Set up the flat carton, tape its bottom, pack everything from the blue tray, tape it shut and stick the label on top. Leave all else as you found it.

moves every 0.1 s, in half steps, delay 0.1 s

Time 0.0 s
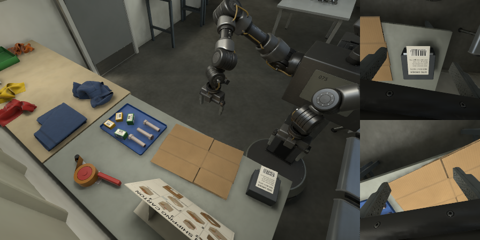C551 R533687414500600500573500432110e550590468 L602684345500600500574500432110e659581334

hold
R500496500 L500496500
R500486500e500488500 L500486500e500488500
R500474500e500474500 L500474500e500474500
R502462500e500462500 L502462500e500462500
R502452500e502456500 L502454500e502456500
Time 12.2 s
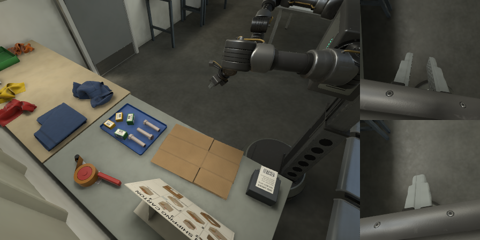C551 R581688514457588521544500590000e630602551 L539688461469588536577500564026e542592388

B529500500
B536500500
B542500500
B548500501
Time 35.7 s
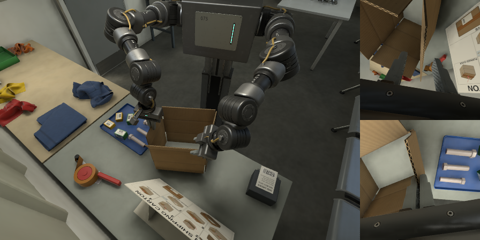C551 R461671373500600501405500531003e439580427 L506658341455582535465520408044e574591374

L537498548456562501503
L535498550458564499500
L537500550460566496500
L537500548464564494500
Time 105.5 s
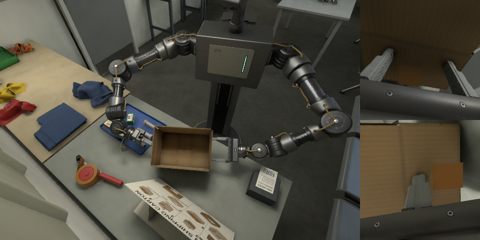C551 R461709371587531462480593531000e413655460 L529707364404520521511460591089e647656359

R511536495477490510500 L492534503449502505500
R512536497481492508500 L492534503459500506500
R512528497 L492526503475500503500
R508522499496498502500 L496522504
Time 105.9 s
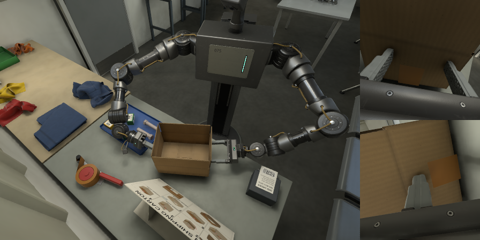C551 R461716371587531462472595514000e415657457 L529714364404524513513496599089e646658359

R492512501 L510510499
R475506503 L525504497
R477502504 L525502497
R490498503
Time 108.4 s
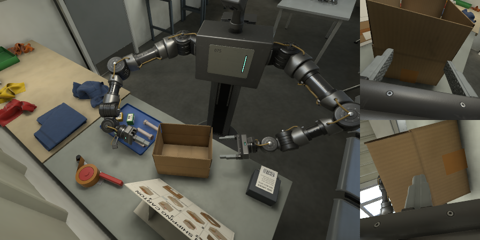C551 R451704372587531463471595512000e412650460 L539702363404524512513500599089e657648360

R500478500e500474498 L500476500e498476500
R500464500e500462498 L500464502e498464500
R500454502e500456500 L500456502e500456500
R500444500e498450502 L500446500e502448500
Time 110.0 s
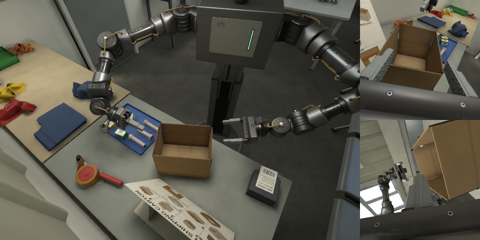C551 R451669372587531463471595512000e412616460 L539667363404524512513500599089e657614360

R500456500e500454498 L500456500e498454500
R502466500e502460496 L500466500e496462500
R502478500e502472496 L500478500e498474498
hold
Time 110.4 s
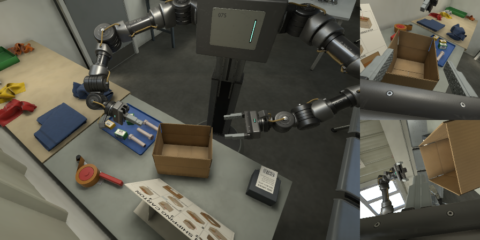C551 R451661372587531463471595512000e412607460 L539659363404524512513500599089e657605360

hold
L500498500
hold
hold
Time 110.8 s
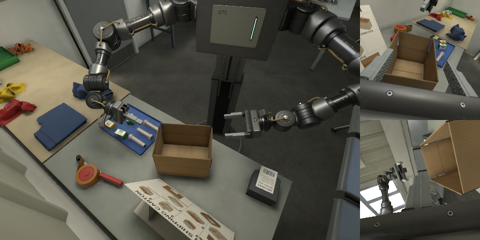C551 R451660372587531463471595512000e412605460 L539658363404524512513500599089e657604360

R474526531507506527500 L525498493500498500500e529510513
R449554565516512554500 L550498481e554504522
R435566585519514566500 L565498477500496500500e560496525
R438564588521514569500 L562498481e552490522
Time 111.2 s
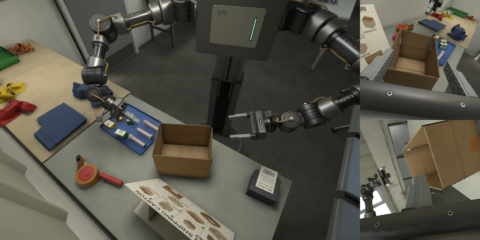C551 R444667380575553461451585520000e410599465 L545658360404524511512500599089e662604362

R432566587521514569500 L561500478500496498500
R429564585521514569500 L559500474
R427564585521514569500 L559500474498496500500
R429560585521514569500 L559500476498496500500
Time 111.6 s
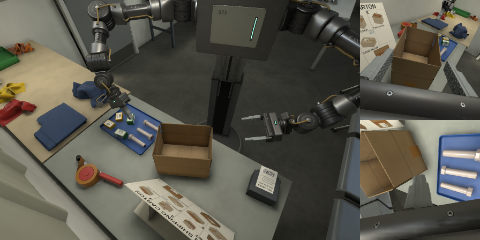C551 R427682400531589465418543538000e406590479 L559657355404525508509500600089e675602369

R428558587523516569500 L561498478
R433550581521514567500 L557498478500498498500
R456530550513510544500 L536500486
R482512516504504517500
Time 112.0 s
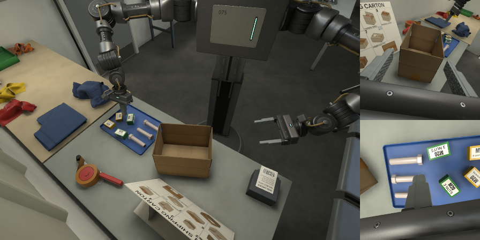C551 R415692415490596475412503548000e406591482 L570657352404526506507500600089e681600373

R496504500
L498500500
hold
hold
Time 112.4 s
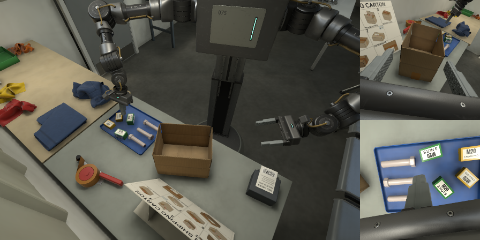C551 R414692415487596476413500549000e406591481 L570657351404526506507500600089e682600374

hold
R502498498
hold
hold
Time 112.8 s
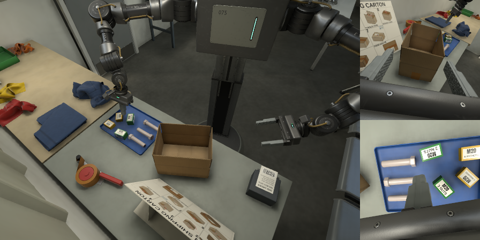C551 R414692415487596476413500549000e406591481 L570657351404526506507500600089e682600374

hold
R502500500 B501500501
B507500509
B517500525
L501502494 B529501543
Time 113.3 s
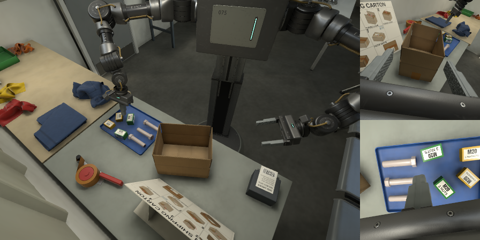C551 R415692414487596475412501548000e406591479 L571657351404526506506501600089e683600374

R501502488 L503504488 B539502557
R503502486 L505506488 B545503565
B547503568
L504500500500498502500 B544503563
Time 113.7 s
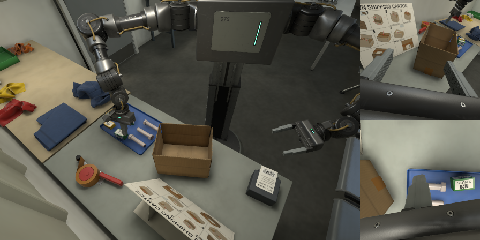C551 R424692375491596474406501533000e405591439 L588657338404526490490500600089e695600379

B539502555
L499496508500500500500 B530501542
R497498506 B518501526
R495498506 B507500509
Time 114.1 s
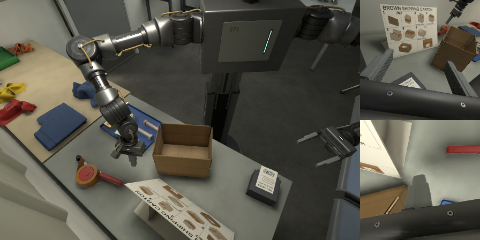C551 R440692337495596473402500518000e411591397 L609658327407526475474500596089e707600385

R495498508 L495496506 B497500490
L495496508 B490501472
R495498510 L493496505 B484501457
B480501445
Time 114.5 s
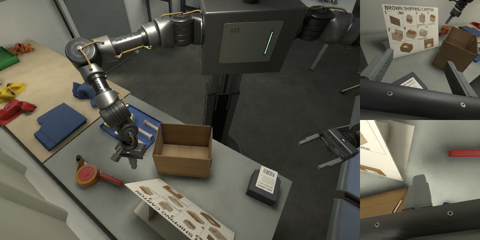C551 R438692339495596473402500520000e410591399 L606658326406526476476500597089e706600382

R498500504 B476502436
B475502430
L500498504 B474502429
B475502431
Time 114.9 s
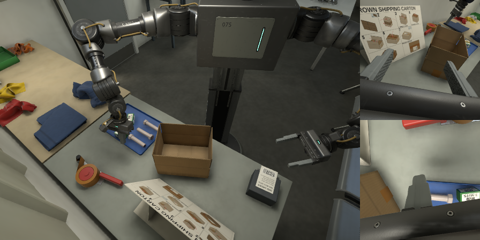C551 R419692374490596474407500537000e404591439 L582657330404526494494500600089e691600366

B477502436
B480501446
L502502496 B485501459
B490501473
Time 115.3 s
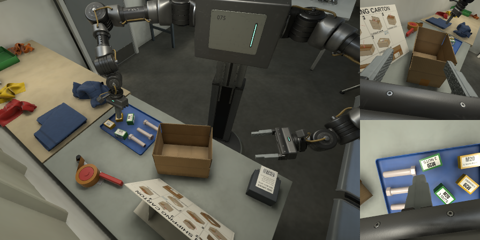C551 R408692413486596476416501554000e405591479 L560657339404526512513500599089e673600353

R503500494 B496500487
R501500492 L505502494
L502502496
hold
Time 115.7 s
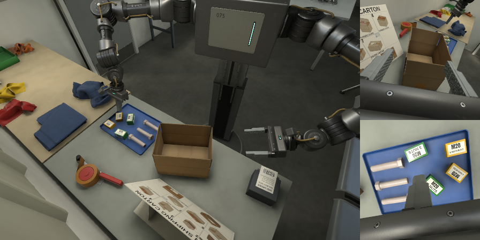C551 R407692422484596477419501558000e406591488 L555657341405526517517500598089e669600351

hold
hold
hold
hold
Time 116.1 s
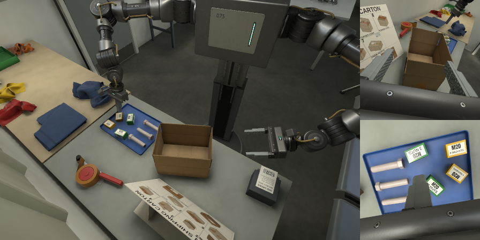C551 R407692422484596477419501558000e406591488 L555657341405526517518500598089e669600351

hold
R517512492501524492510e500514482
R534524486500548484513e500522464
R542530482500560482500
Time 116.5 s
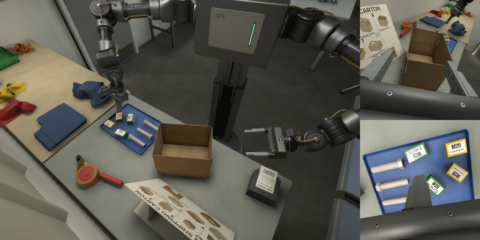C551 R409694421486597479426503567000e406593485 L555657341405526517518500598089e669600351

R540530480500562482519
R542530480502562482500
R542530480504560484507
R542528480503562486500
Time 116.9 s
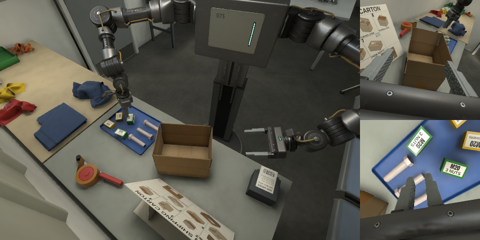C551 R416699418489598484457510590019e407597477 L555657341405526517518500598089e669600351

R542528482503562486506
R542530482505562487500
R542530480505562488507e514522445
R540528480505564488500
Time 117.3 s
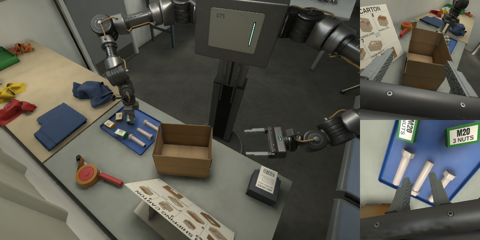C551 R425705414494599491501509600032e409602467 L555657341405526517518500598089e669600351

R540528482507562491506
R542530482507562491500
R540528482507558493500
R525516489504538496500
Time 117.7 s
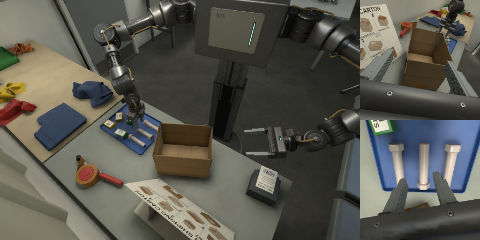C551 R434712410498600498544503590045e413607457 L555657341405526517518500598089e669600351

R509506495502514498500
R500500500
hold
R500498500500500500500
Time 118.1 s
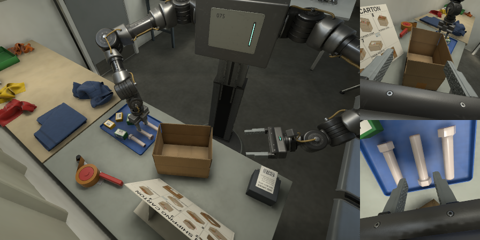C551 R437714409500600500559500581045e414610454 L555657341405526517518500598089e669600351

hold
hold
hold
R500500502
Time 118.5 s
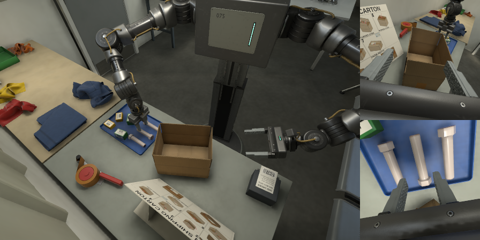C551 R437714409500600500559500581045e414610454 L555657341405526517518500598089e669600351

hold
R498502502
hold
hold
hold
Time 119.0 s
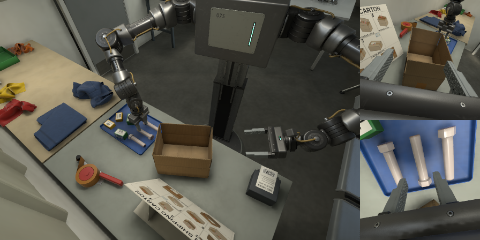C551 R437714409500600500559500581045e414610454 L555657341405526517518500598089e669600351

R500534502
R498570504e513538489
R498588504e517546488
R498580500e520546486
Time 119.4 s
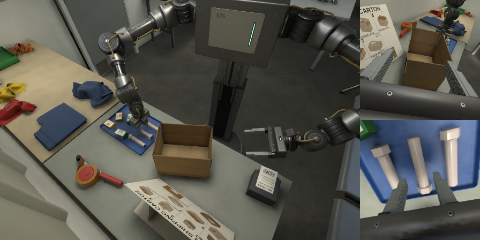C551 R437725409500600501559499581045e417616452 L555657341405526517518500598089e669600351

R500562500
R502542502
R502522500
hold
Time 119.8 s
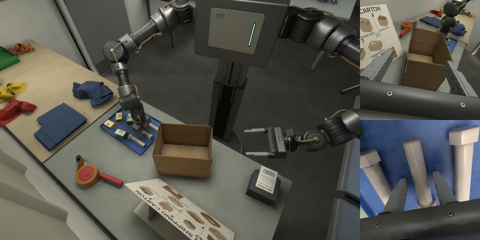C551 R437735409500600501559499581045e419622450 L555657341405526517518500598089e669600351

hold
R500498502500500500460
R500500502500500500460
R500500500500500500460
R500500500500500500460
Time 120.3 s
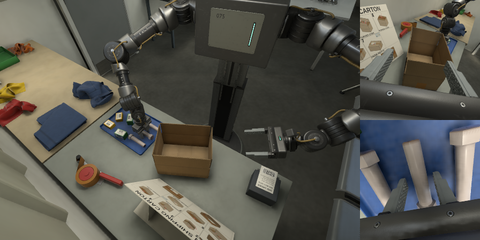C551 R437735409500600500559500581040e420623450 L555657341405526517518500598089e669600351

hold
hold
hold
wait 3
R500464500
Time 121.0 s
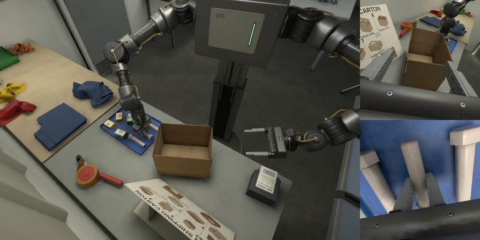C551 R437735409500600500559500581023e420623450 L555657341405526517518500598089e669600351

R500426500
R503392494498498502500
R509376489496498502500e474424513
R516364482494496503500e479418506
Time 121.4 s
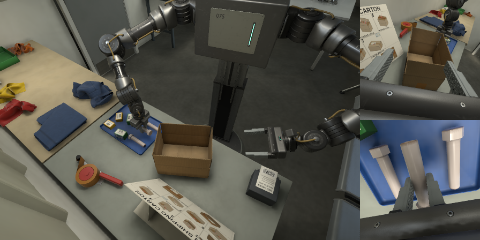C551 R437716409499600499558502581023e415611454 L554657341405526517518500598089e669600351

R523360474493494505500e486420499
R525358471493492507500e490422495
R526362469491492507500e497420488
R532366463489490507500e507404475 Le500500500
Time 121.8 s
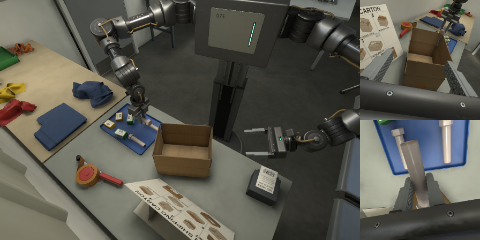C551 R441692404496600494555508583023e413599453 L554657341405526517518500598089e669600351

R541372456489488509500e519394458
R556384444487484509500e532398443
R574404431485482508500e541422432
R593440419485478506500e553450415
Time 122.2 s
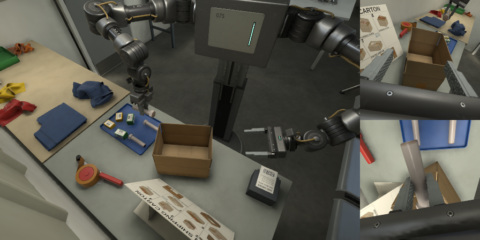C551 R451667394491598484546518587023e416580446 L554657341405526517518500598089e669600351

R608472413490474503500e565476400
R618490414500472498500e576490393
R621498420511472493500e586500395
R616516434519474492500e589510403
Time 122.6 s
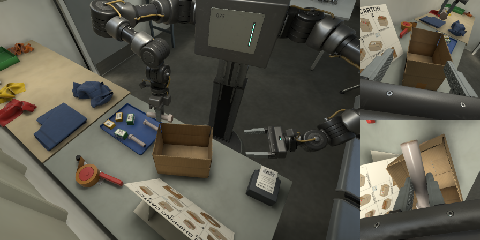C551 R476662376495598481527520594023e434573422 L554657341405526517518500598089e669600351

R609534443523478492500e599524406
R589562457525482497500e595542418
R568588467523484496500e586562433
R531606471508490499500e553574459
